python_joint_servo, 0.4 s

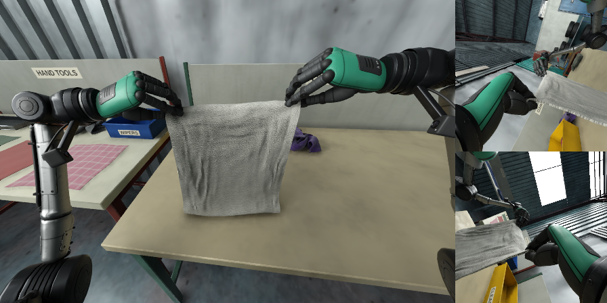R joints 60 31 -8 105 107 -78 -63, 508 -94 1153, 45 66 -60, -34 75 57, 0, tips 14 39 125, 19 51 126, 4 50 126, -13 47 122, -28 49 109. L joints 42 24 13 115 103 -80 -62, 487 154 1133, 55 -68 -48, 23 68 -70, 0, tips 13 -36 126, 17 -51 125, 4 -50 126, -13 -47 121, -28 -49 109. Torso joints 190. Base. Head 6 24. Camera 178 9 1253, 81 9 -58, 10 -100 -2
right.servo_j([1.051, 0.543, -0.138, 1.827, 1.863, -1.360, -1.104])
right.gripper.move(0.000)
right.move_thumb(0.014, 0.039, 0.125)
right.move_index(0.019, 0.051, 0.126)
right.move_middle(0.004, 0.050, 0.126)
right.move_ring(-0.013, 0.047, 0.122)
right.move_little(-0.028, 0.049, 0.109)
left.servo_j([0.740, 0.413, 0.225, 2.014, 1.792, -1.399, -1.079])
left.gripper.move(0.000)
left.move_thumb(0.013, -0.036, 0.126)
left.move_index(0.017, -0.051, 0.125)
left.move_middle(0.004, -0.050, 0.126)
left.move_ring(-0.013, -0.047, 0.121)
left.move_little(-0.028, -0.049, 0.109)
torso.move(0.190)
base.move(0.000, 0.000, 0.000)
head.move(0.098, 0.421)

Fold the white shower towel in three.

right.move_thumb(0.018, 0.063, 0.115)
right.move_index(0.019, 0.037, 0.120)
right.move_middle(0.005, 0.043, 0.123)
right.move_ring(-0.013, 0.048, 0.122)
left.servo_j([0.743, 0.414, 0.224, 2.012, 1.792, -1.399, -1.078])
left.move_thumb(0.017, -0.063, 0.116)
left.move_index(0.019, -0.037, 0.120)
left.move_middle(0.005, -0.045, 0.123)
